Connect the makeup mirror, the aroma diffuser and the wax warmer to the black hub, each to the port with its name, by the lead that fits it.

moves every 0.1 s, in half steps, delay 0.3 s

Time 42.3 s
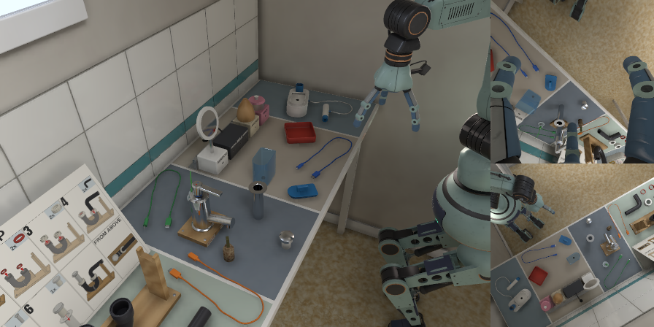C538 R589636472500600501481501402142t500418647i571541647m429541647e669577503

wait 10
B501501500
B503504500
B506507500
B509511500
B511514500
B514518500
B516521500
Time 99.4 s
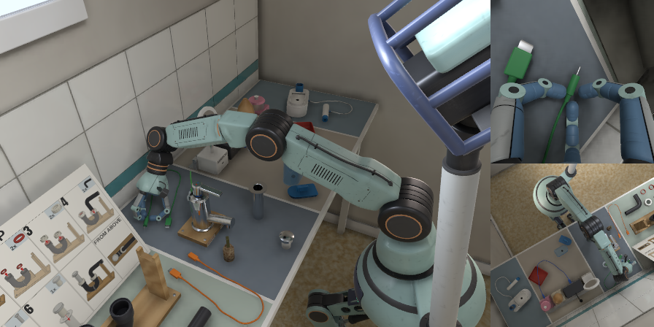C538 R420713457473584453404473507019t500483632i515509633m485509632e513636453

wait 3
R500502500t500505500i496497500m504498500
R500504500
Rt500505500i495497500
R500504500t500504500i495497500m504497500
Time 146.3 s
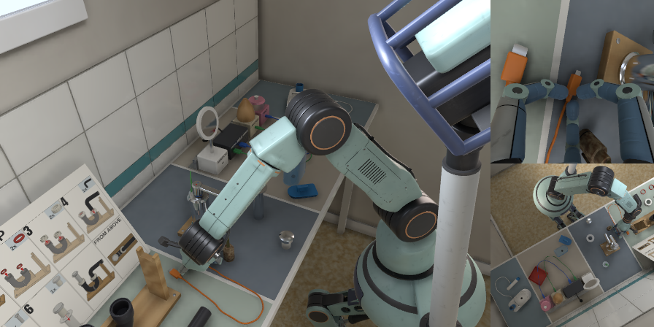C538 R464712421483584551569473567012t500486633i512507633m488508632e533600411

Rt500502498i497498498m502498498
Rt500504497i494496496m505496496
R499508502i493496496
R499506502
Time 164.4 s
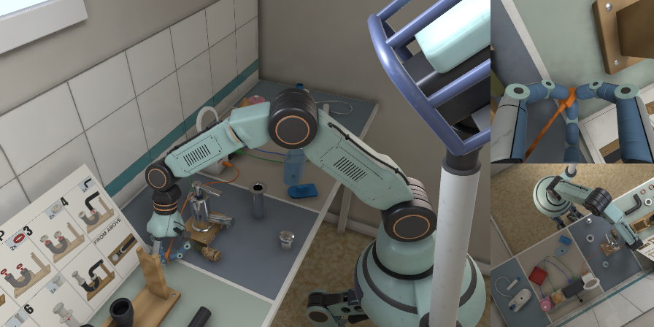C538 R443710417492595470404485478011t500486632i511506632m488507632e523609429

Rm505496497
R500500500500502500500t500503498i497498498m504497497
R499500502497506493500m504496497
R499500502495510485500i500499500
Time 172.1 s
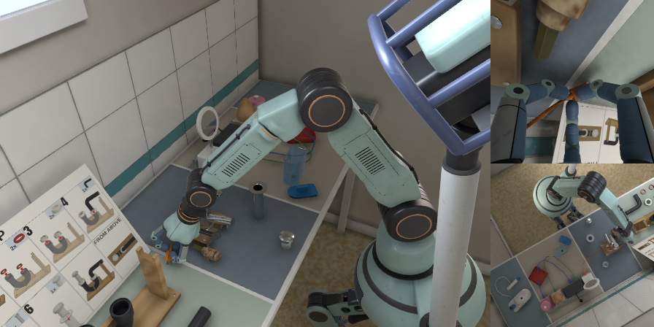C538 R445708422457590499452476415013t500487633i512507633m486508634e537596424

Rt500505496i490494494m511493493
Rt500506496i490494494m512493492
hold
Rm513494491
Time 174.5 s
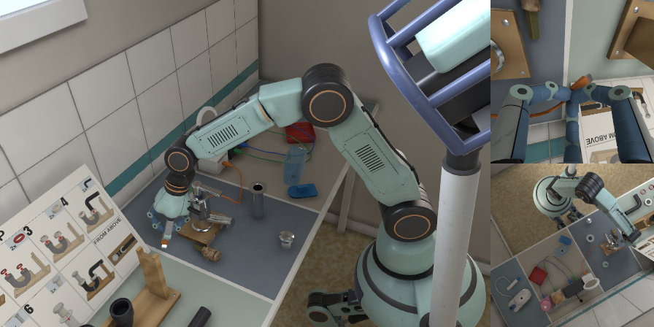C538 R443691426474595483419469450001t500490633i505503630m491505633e538595428

R496436521464524486500
R498432525472520496500
R503430525482518505500
R506426528492516512500
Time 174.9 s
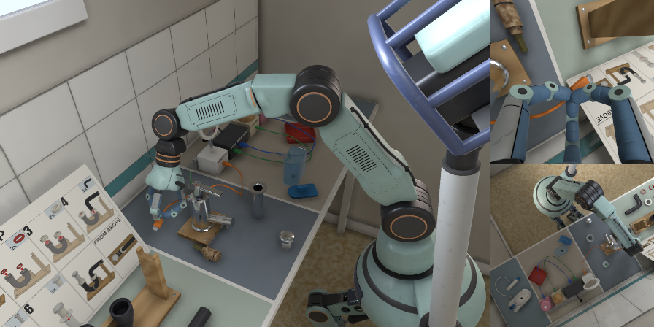C538 R442677429481590460406471481001t500490633i505503630m491505633e535598434

R507422530497514515500
R507424533501514517500
R507424533501516517500
R508426531504516517500
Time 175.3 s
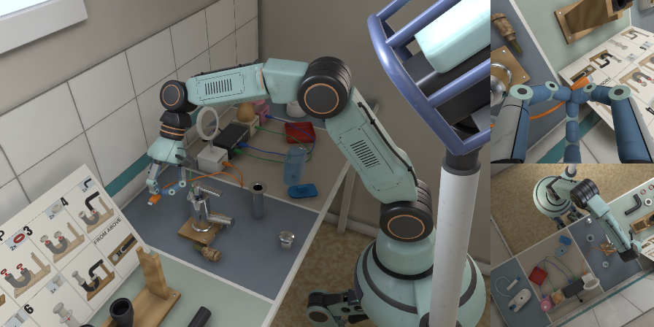C538 R443661435469584456407464495001t500490633i505503630m491505633e542593436

R512428534504516517500
R517436537502518516500
R527446543501520513500
R537458550501522510500
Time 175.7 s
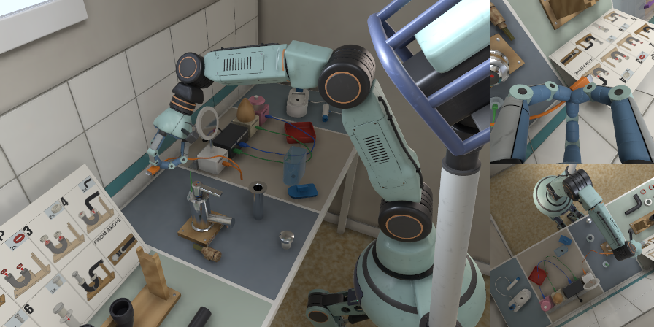C538 R444645442454580462412452505001t500490633i505503630m491505633e553587434

R546470554500524507500
R551476557500524504500
R553480558500524504500
R552486560500526504500
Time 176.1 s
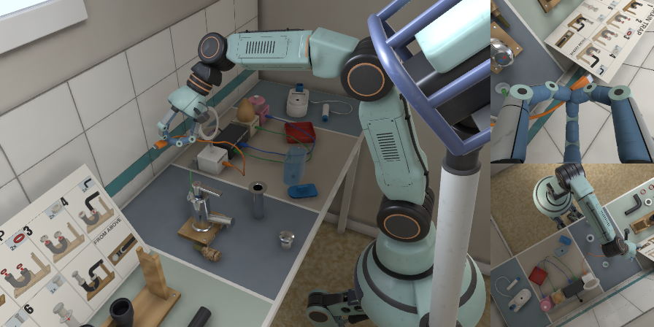C538 R451635453442576471419445519001t500490633i505503630m491505633e564582431

R553494558501528503500
R552502560499528502500
R550514558497526501500
R548522559497526498500
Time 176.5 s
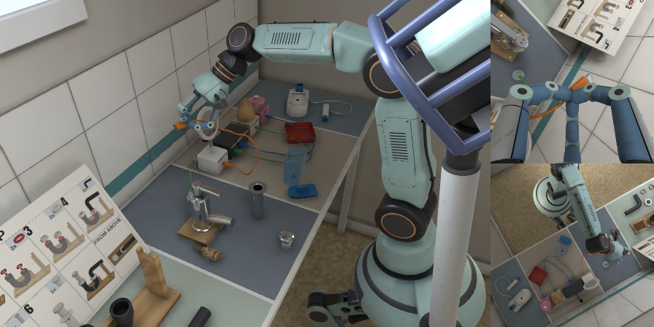C538 R463632466435574482426442534001t500490633i505503630m491505633e573579426

R549528560495528497500
R549530560497528498500
R548528559497528498500
R548528559496528500500
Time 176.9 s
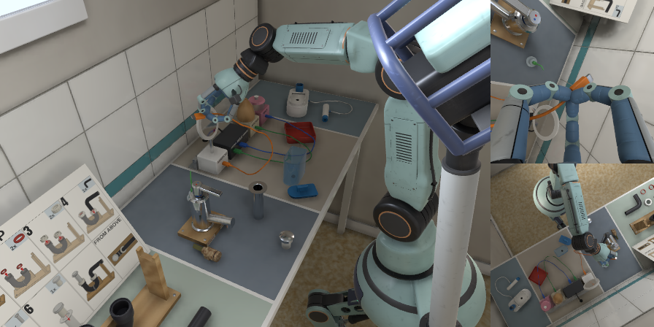C538 R474637479432573494434444551001t500490633i505503630m491505633e577578423

R548530559496526500500
R547532561495526497500
R543534559495526497500
R542538558494526498500
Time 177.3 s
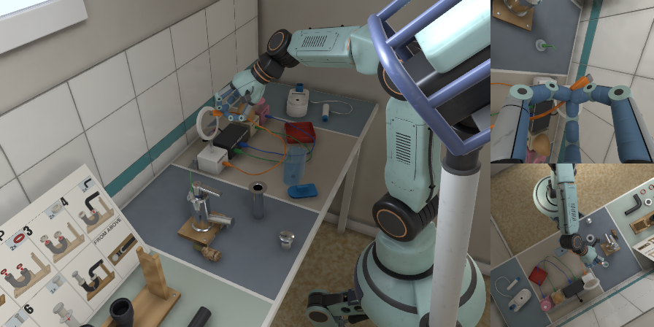C538 R485643492432573505446446565001t500490633i505503630m491505633e577578422

R539540558494526498500
R538544560494524498500
R536546559494524498500
R534548558492524497500
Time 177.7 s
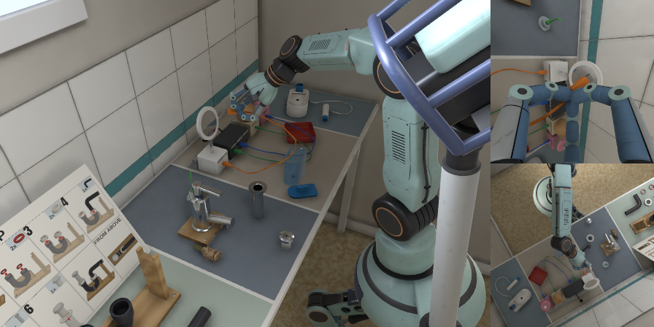C538 R494651505435575514459450576001t500490633i505503630m491505633e575579425

R533548557492522497500
R533548559494522498500
R533548559494522498500
R533550557494522498500
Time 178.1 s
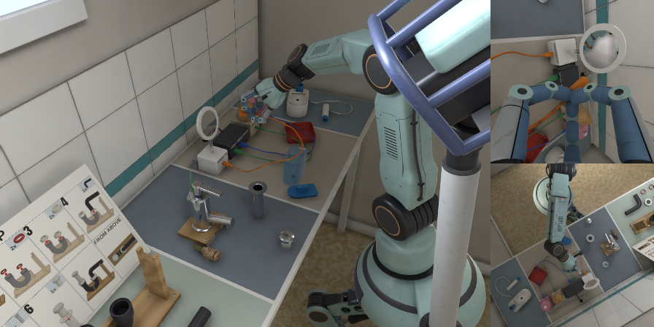C538 R502661518439576520472455585001t500490633i505503630m491505633e572580432

R528554553492520497500
R521558552492518497500
R515564547492516497500
R511568543492514497500
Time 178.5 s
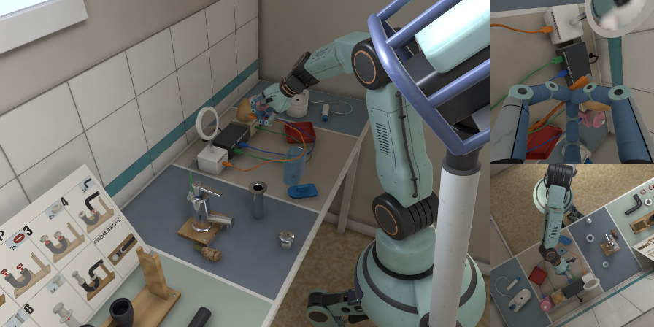C538 R509672530443578525486460591001t500490633i505503630m491505633e568583442

R505570537492512497500
R502572534492512497500
R498572529492512497500
R496568521492510497500
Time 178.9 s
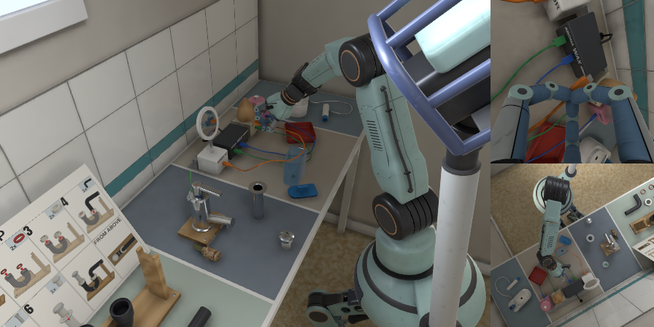C538 R511687540448581526495467594001t500490633i505503630m491505633e564588455

R492560512494506498500
R491548506496504500500
R493536503497502498500
R496522502498502499500
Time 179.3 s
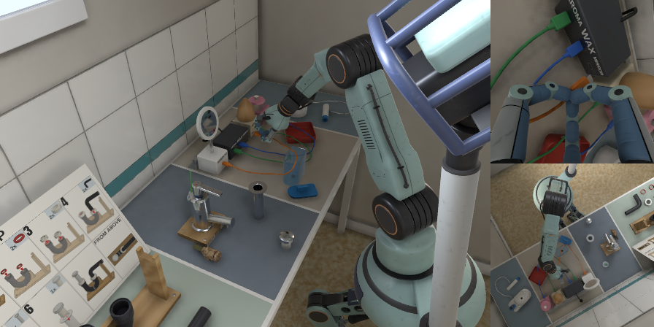C538 R511700545451583525501472596001t500490633i505503630m491505633e561593463

R497510501
hold
R500500500
hold
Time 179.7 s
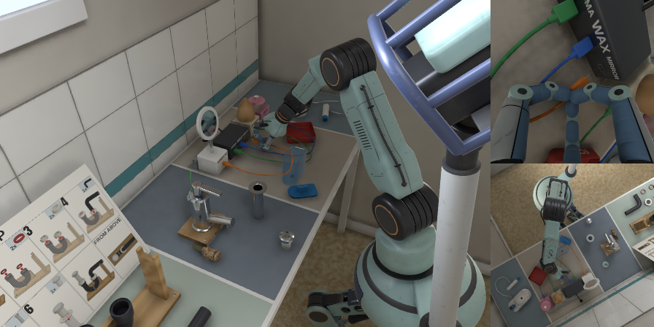C538 R509707545452584524502474597001t500490633i505503630m491505633e558597468

hold
hold
hold
hold
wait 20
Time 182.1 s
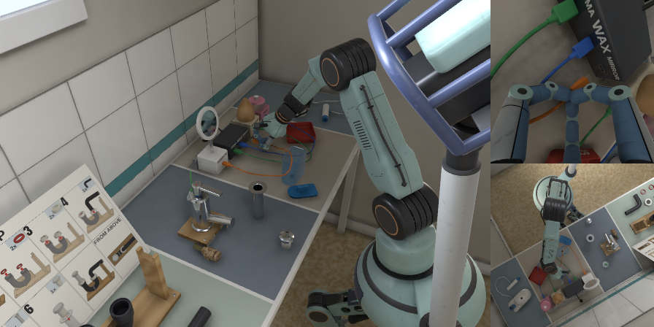C538 R509707545452584524502474596001t500490633i505503630m491505633e558597468

hold
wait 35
R499500502t500509494i492495495m511493491
R498500503500498500500t500513491i488493490m516491486
R495500504t500514490i487492489m517490485
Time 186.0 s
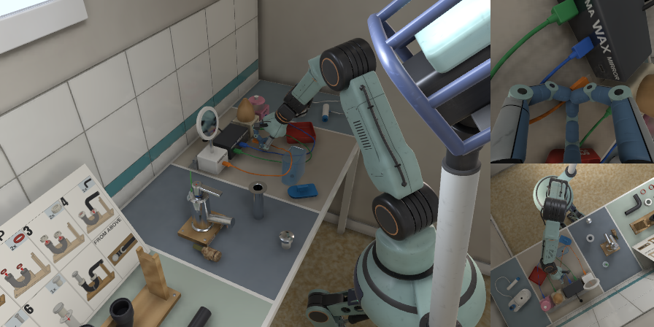C538 R509707545452584524502474596001t500490633i505503630m491505633e558597468

R494500506500498500500i486492488m518490484
R494502506501498498500m518489484
hold
R499500502502498501500
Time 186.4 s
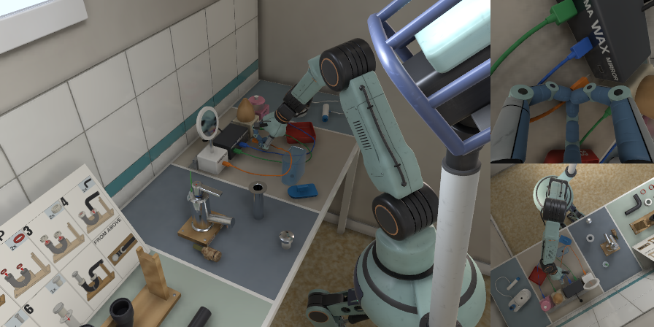C538 R509707546452584524501474596000t500491633i504503630m491505633e558598469

hold
R500500500500500500500
hold
hold
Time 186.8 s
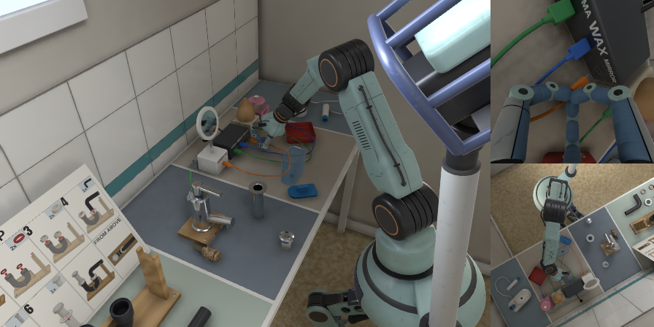C538 R508707547451584524500473596000t500491633i504503630m491505633e558598469

hold
hold
hold
hold
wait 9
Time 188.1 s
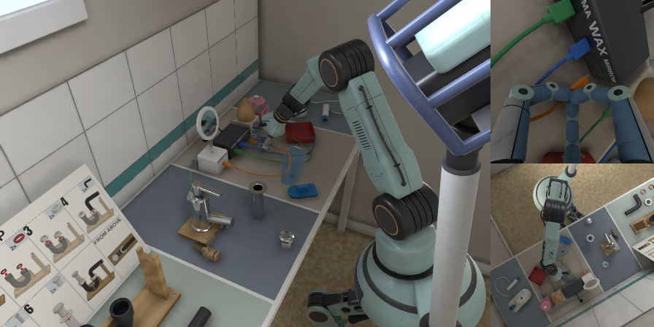C538 R508707547452584524500473596000t500491633i504503630m491505633e558598469

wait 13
R496500502499500502500
R492500505500500504500
R490498505501500506500
R491498503
R491500503499500502500
